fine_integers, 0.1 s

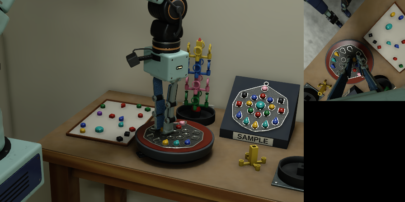R 491 -197 66, -1 0 -100, 55 84 0, 21. Base. Camera -563 -524 575, 88 30 -38, 33 -94 2
49144,-19679,6626,-8943,-30030,29,2078,0,0,0

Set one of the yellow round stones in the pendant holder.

49234,-19636,7026,-8958,-30036,19,2784,-2,11,1
